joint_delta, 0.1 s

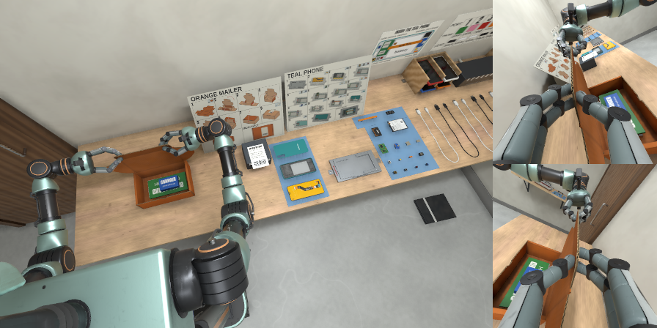R joints 23 10 82 81 -90 -16, 561 -84 273, 11 95 -30, 87 6 49, 0, tips 0 -7 145, 12 10 147, -12 5 146. L joints 23 12 81 83 -89 -16, 561 97 272, 12 -95 -31, -87 5 -49, 0, tips 0 8 145, 12 -9 146, -12 -4 146. Torso joints 864. Base. Camera 60 -306 1094, 39 -7 -92, -25 -97 -3

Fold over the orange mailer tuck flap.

R483502510499501384500t500520488i500481491m500486492 L483502509501503381500t500480488i500518492m500514493 B500500500
